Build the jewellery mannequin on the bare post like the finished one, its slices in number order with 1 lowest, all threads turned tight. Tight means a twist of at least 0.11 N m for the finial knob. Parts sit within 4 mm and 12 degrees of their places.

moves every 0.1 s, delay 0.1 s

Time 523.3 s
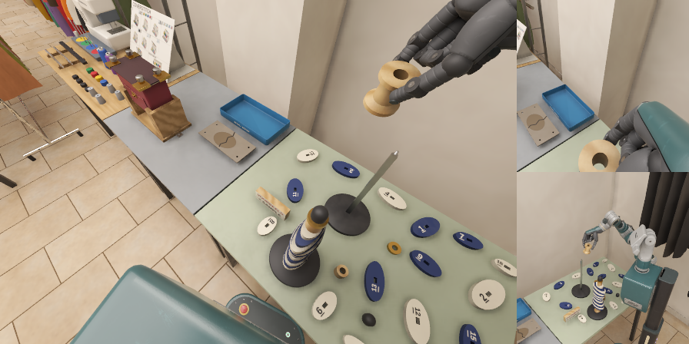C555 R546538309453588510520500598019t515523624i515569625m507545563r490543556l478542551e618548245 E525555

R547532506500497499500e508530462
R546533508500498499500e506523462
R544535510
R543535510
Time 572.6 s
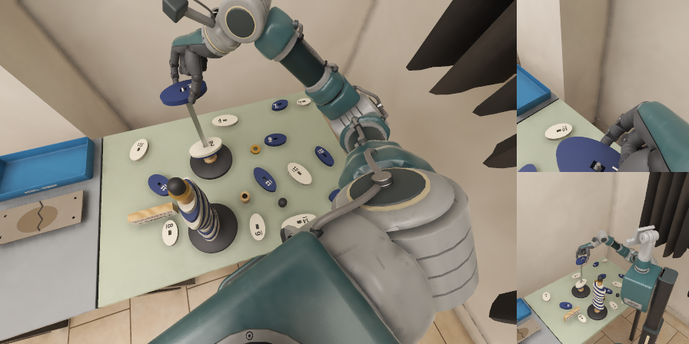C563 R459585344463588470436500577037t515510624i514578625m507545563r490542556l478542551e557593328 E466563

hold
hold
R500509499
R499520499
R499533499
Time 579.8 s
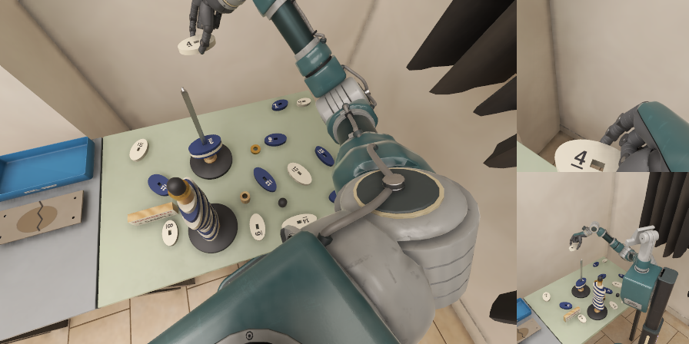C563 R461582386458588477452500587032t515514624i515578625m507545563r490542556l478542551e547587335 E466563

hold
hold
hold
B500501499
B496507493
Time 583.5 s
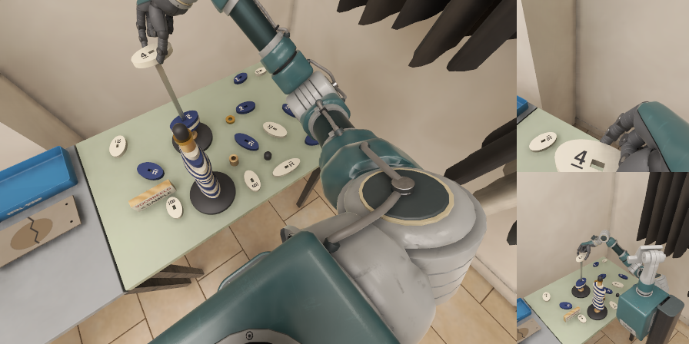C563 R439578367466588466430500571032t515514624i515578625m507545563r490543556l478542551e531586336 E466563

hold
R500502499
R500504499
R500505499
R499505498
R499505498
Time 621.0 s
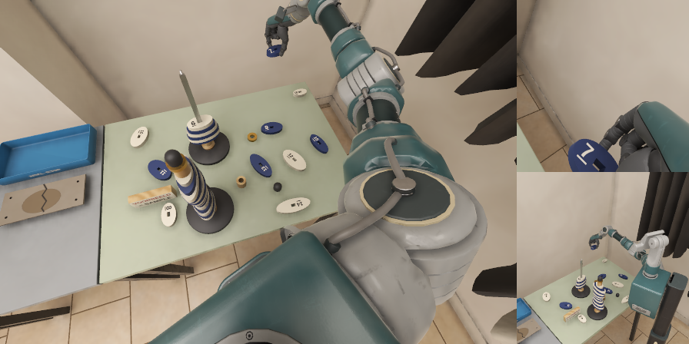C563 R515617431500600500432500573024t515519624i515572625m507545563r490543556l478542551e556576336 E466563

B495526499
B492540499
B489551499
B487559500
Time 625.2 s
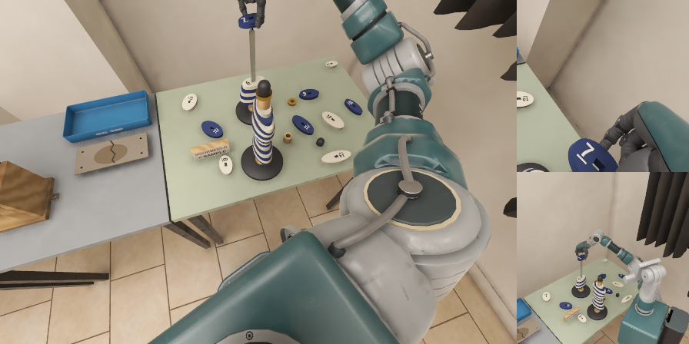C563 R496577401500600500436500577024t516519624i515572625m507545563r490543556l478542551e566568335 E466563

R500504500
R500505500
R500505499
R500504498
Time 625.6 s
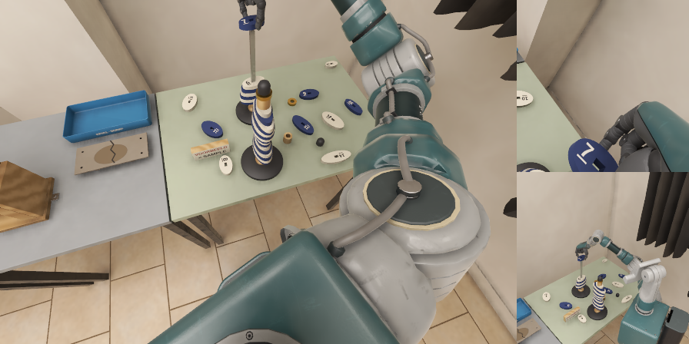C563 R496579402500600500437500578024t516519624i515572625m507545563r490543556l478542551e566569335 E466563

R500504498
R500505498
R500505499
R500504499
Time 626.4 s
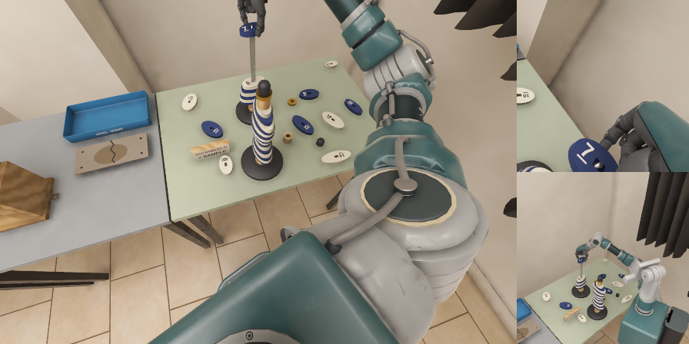C563 R496583401500600500437500578024t516519624i515572625m507545563r490543556l478542551e567571334 E466563

hold
hold
hold
R501502499498500503500
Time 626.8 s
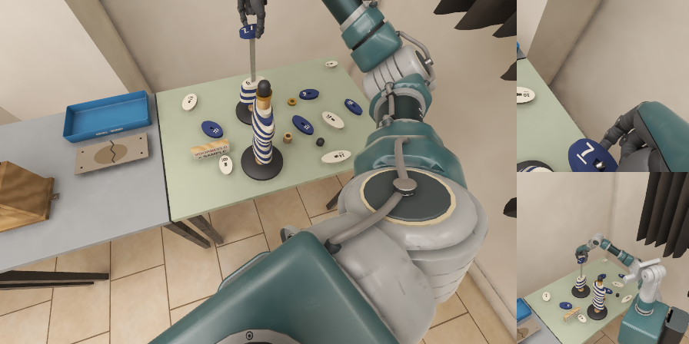C563 R496584401500600500437500578024t515519624i515572625m507545563r490543556l478542551e567571334 E466563

R501506499495500507500
R502510500492500510500
R502512500490500513500
R502514500488500514500
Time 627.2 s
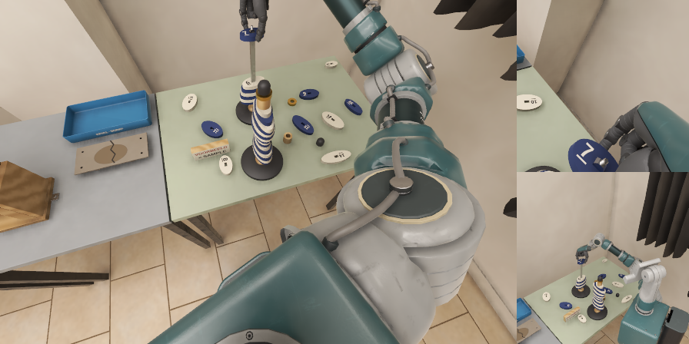C563 R496587402490599492437500578024t515519624i515572625m507545563r490543556l478542551e568572333 E466563

R503514501488500515500
R502514500489500514500
R502513500490500513500
R501512499493500510500
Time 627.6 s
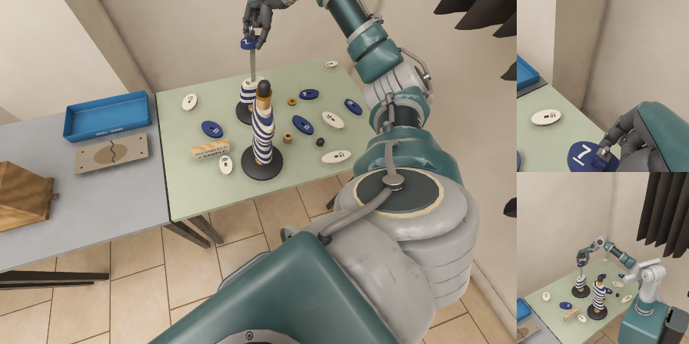C563 R496593402470592476437500578024t515520624i515572625m507545563r490543556l478542551e569576331 E466563

R501513499495500506500
R500522499497500503500
R500533499
R500544498
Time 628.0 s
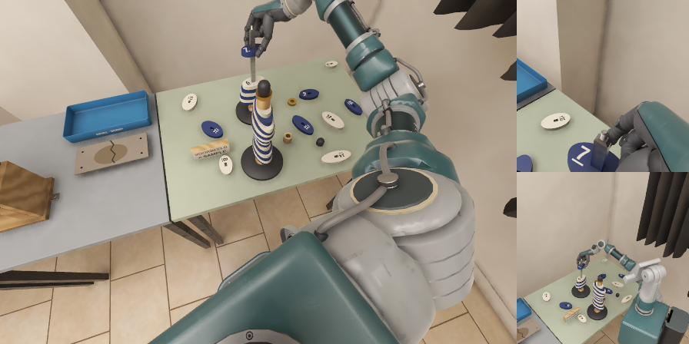C563 R496600402463588470437500578024t516520624i515572625m507545563r490543556l478542551e569580330 E466563

R500547498
R499543498
R499535498
R500524498
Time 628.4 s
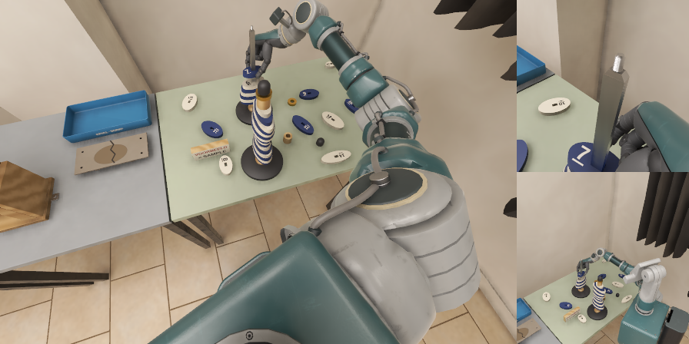C563 R496618402463588469437500578024t516520624i515572625m507545563r490543556l478542551e568587327 E466563

R500516498t501515497i502485497
R500508498t500505499i500495499
R500503499t500499500i500501500
Rt500498500i500501500
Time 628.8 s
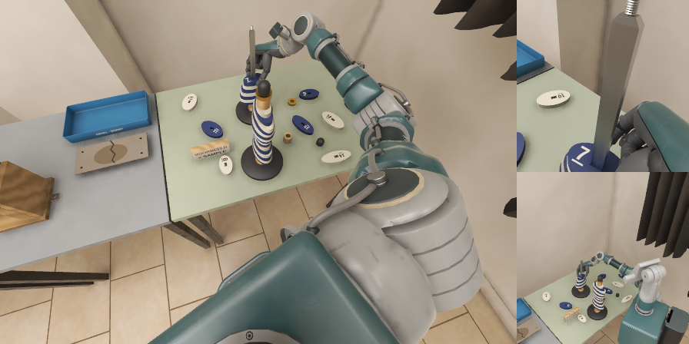C563 R496624402463588470437500578025t516519624i515573625m507545563r490543556l478542551e568590326 E466563

Rt500498500i500501500
R499499498t500498500i500502500
R499499498t500497500i500504500
Ri500503500
R500497499i500502500m500499505r500498503l500499501
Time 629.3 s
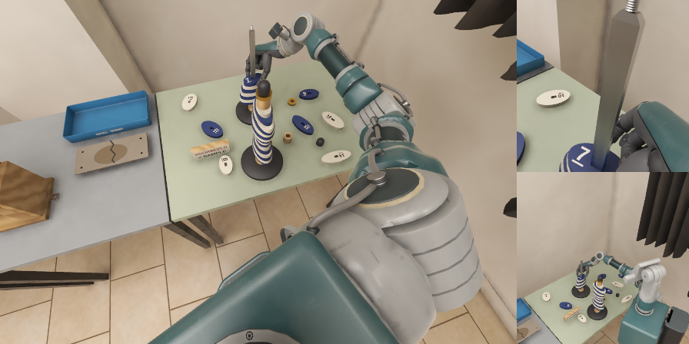C563 R496624402463588469437500578029t516516624i515576625m507545563r490543556l478542551e567590326 E466563

R501484500t500494500i500507500m500498507r500498506l501498505
R502469501i500507500m500498508r500498506l501499504e503486506
R503454502m500500506r500500503l501499503
R503446502500501500500m500500504r500500502l501498503
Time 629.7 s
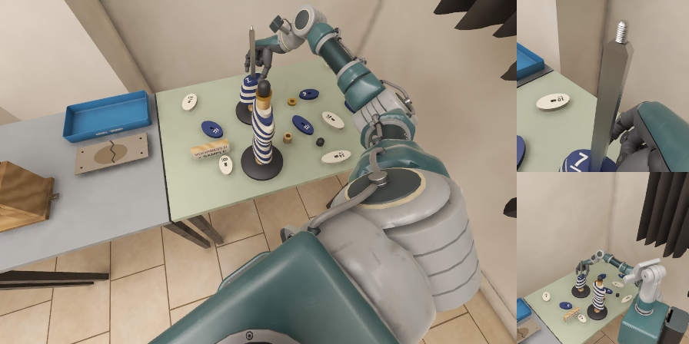C563 R497619402463588470437500578037t515511624i515583625m507543569r490540561l478540555e568587327 E466563

R501441499500502500500i500501500r500500502
R498442494500503500500r500499503
R491446484500505500500m500500501r500500502l500500501
R485451475500507500500r500500502
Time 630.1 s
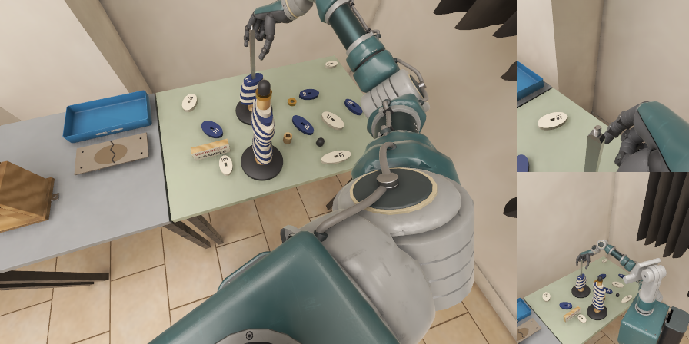C563 R497597403462588471439500579040t516509624i515585625m507543573r490540564l479538557e569579330 E466563

R478461464500509500500l500501501
R474472456500510500500
R471485451500510501500l500501501
R471493449500510501500
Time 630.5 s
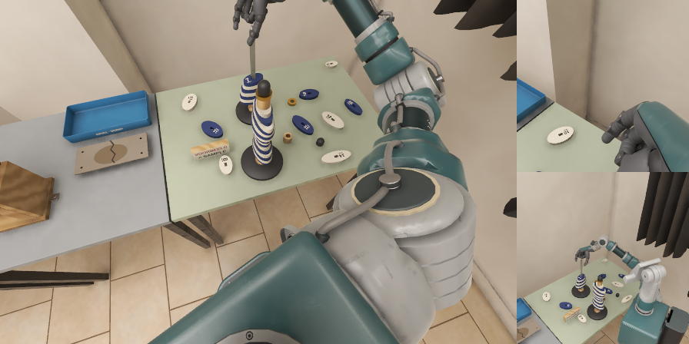C563 R489581390459588476449500586040t516509624i515585625m507543574r490540566l479539558e574575329 E466563

R472502448499510500500l500500501e509501494
R473508447499509500500e504502496
R474515448499509500500
R476520448499509500500
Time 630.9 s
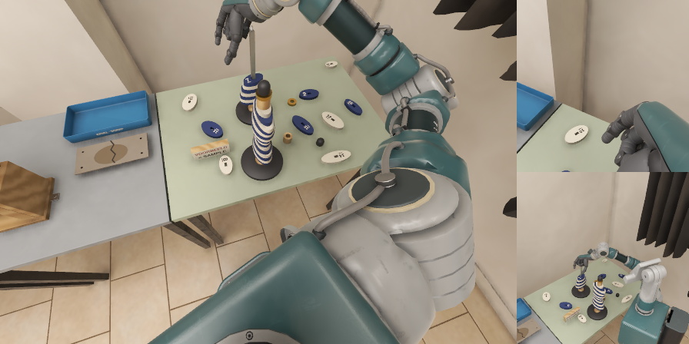C563 R477582368456588483463500593040t516509624i515585625m507543574r490540566l479539559e577577327 E466563

R478525450499510500500
R480529452500511500500
R483535454500514500500
R486539457500517500500
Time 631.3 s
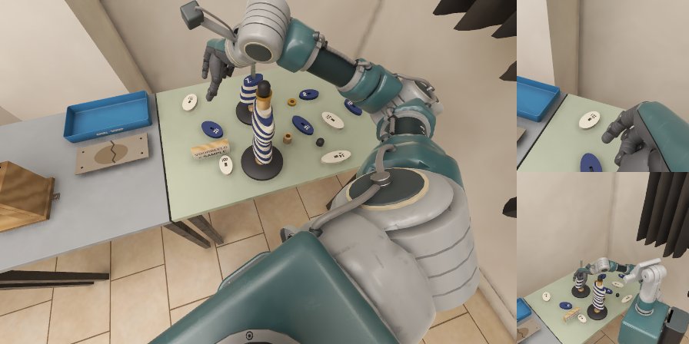C563 R469591351454588489476500597040t516509624i515585625m507543574r490540566l479539560e573583327 E466563

R490545464499521500500
R494548470500524500500
R499550478500526500500e475539482
R502549486500528499500e477535481
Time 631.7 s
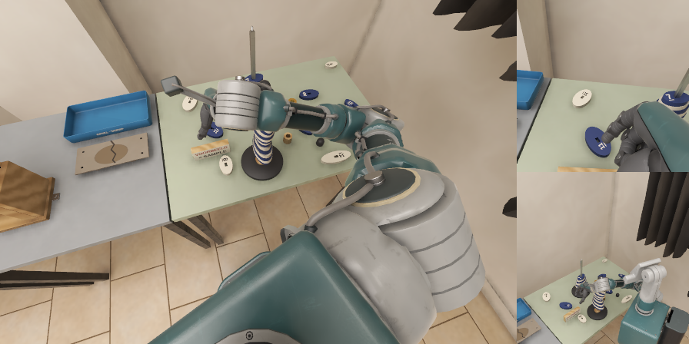C563 R465608336452588502504500600040t516509624i515585625m507543574r490540566l479539560e563598323 E466563

R506550493500529499500e481532478
R507549497500529499500e484529476
R509549501501528500500e487526476
R509547503501526500500e489522478
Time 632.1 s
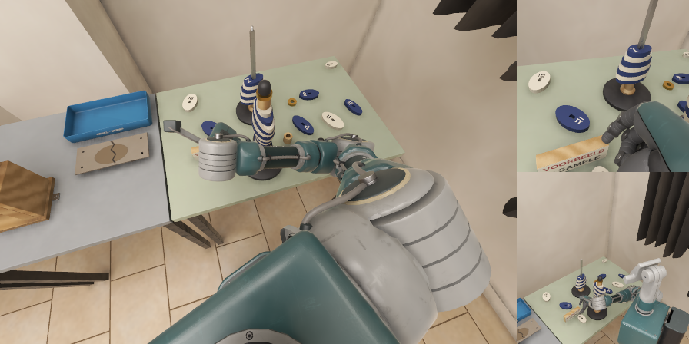C563 R468628334457588520542501591040t516509624i515585625m507543574r490540566l479539560e555612314 E466563

R509544504500522500500e491518480
R507538504500518499500e492514483
R505530503500512499500e495509488
R503522501500507500500
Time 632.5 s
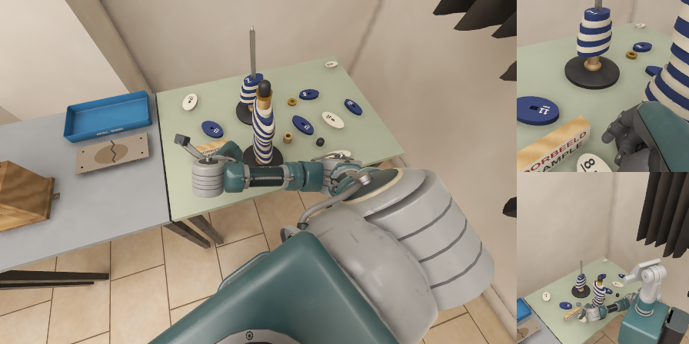C563 R472646336465588533569500572040t516509624i515585625m507543574r490540566l479539560e551620306 E466563

R501512500
R500504500500501500500
hold
hold
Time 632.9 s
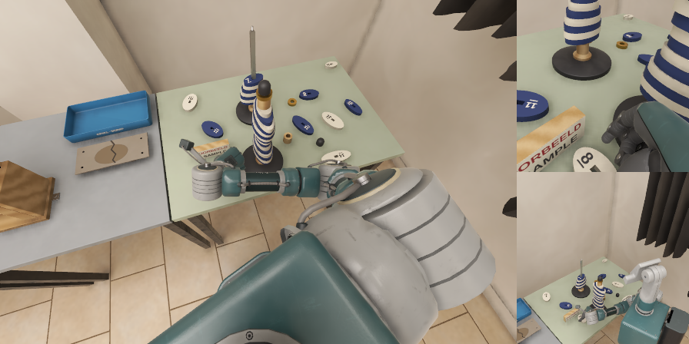C563 R472653337468588535573500568040t516509624i515585625m507543574r490540566l479539560e550621303 E466563

hold
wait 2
R500499500
hold
hold
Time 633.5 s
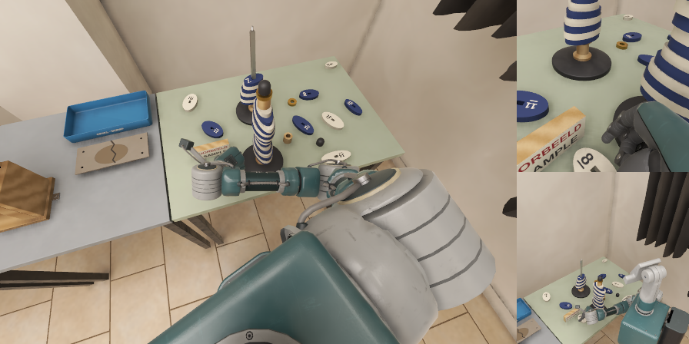C563 R473652337468588535573500568040t516509624i515585625m507543574r490540566l479539560e550621303 E466563

hold
R502508499
R503516499500501500500t499503500i500497500
R502519499t499505500i500494500
R500515499
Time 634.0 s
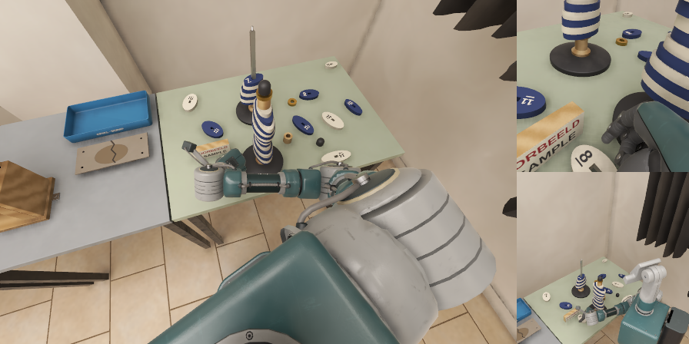C563 R473658337468588535574500567036t515511624i515582625m507543574r490540566l479539560e551622302 E466563

R500508499t500504500i500495500
R500503499t500503500i500495500
R500500499t500503500i500495500
Rt500504500i500495500
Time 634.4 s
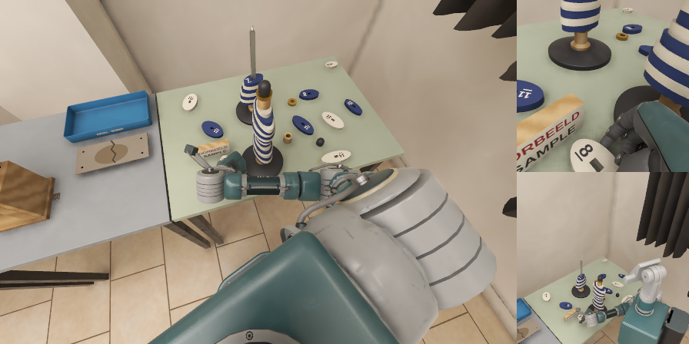C563 R473660337468588535574500567031t515515624i515577625m507543574r490540566l479539560e551622301 E466563

R500500499t501506499i501494499m500500499
Rt502514498i502487498m500500497r500500497l501501498
Rt502520496i503481496
Ri502482496m500500497r500500497l501500497
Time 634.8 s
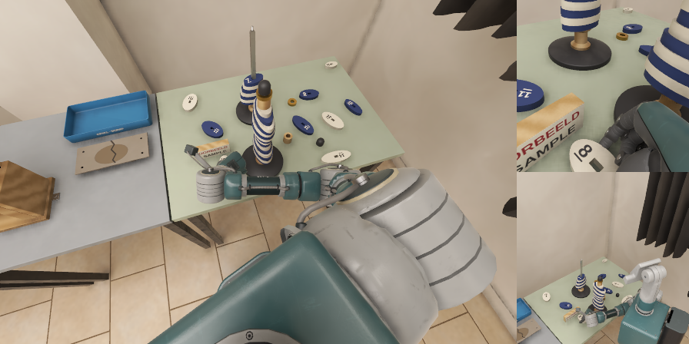C563 R473660337468588535574500567028t515516624i515575625m507543572r490540564l479539558e551622301 E466563

R500498499t501521496i501480495m500500497r500500497l500500497
R499487498500498500500i501480495m500500497r500500497e502496506
R499473496500495500500m500500497r500500497l500500498e503493511
R497459492500488500500i503480496m500500497r500500497l500501498e508488515
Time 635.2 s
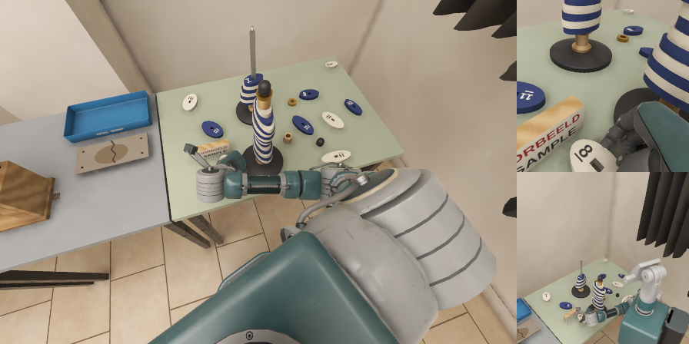C563 R473657337467588534573500569027t515517624i514575625m507543569r490540561l479540555e552622302 E466563

R495451488500481500500e512484518
R493450486501475500500m500500497r500501498l500501498e516480520
R492453486501472500500e518478521
R492456489500471500500e519475521
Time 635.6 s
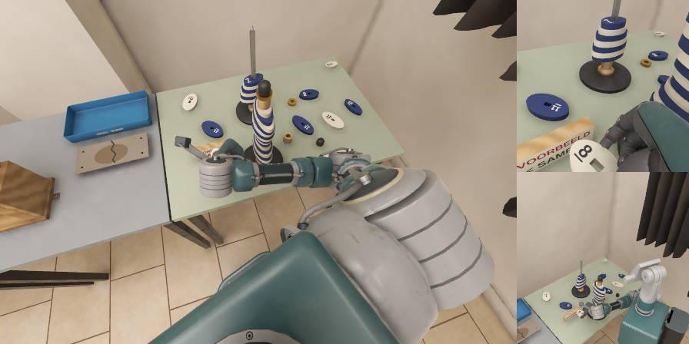C563 R471638332459588524551500586027t514517624i515575625m507543565r490540558l479541553e556616309 E466563

R492456493500472500500m500501498r500501499l500501498e519471522
R491453499500472500500
R492449506500472500500
R493447516500473500500t503520496m500501499r499501499
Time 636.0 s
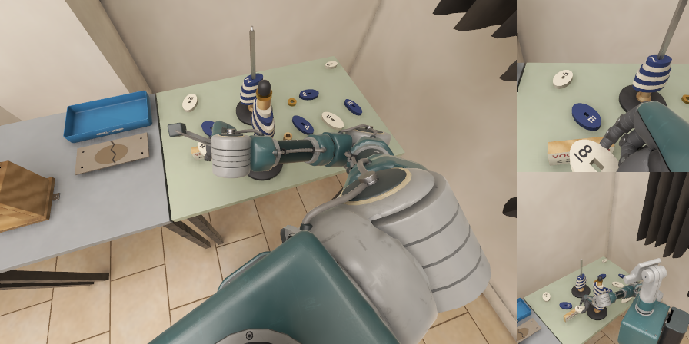C563 R467620330453588506513500599027t514517624i515575625m507544563r490541557l478542551e562605318 E466563

R496448524500476501500
R500451531500479501500e524455515
R504454536500481501500
R509458541500482500500
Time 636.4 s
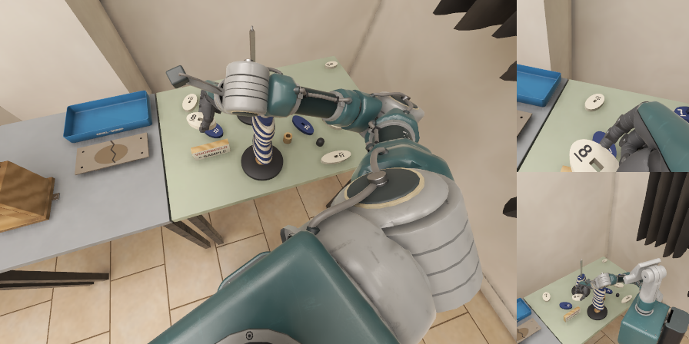C563 R466600340454588491480500598028t515517624i515575625m507545562r490542556l478542551e570589325 E466563

R512463544500483500500
R517469546500483501500
R520473547500483501500
R523477548500484501500
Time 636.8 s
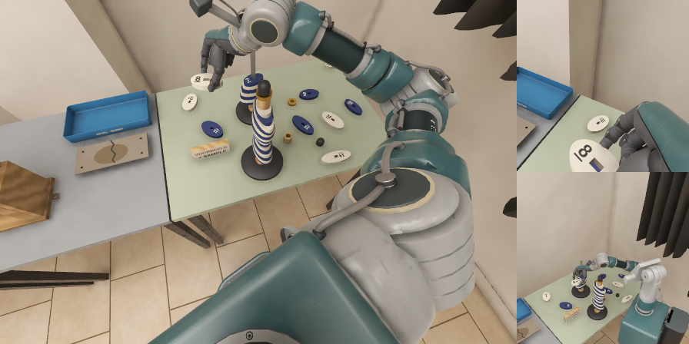C563 R472586358457588479457500590028t515517624i515575625m507545562r490542556l478542551e577576327 E466563

R524480548500484500500
R526483548501485500500
R526485548501485500500
R527487548501485500500
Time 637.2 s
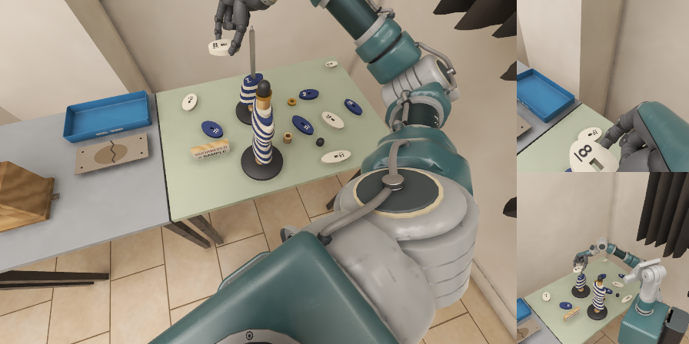C563 R482578378462588470438500579028t515517624i515575625m507545562r490542556l478542551e576572329 E466563

R527488547501485500500
R526493543501486499500
R523499537501488499500
R516507525501492499500
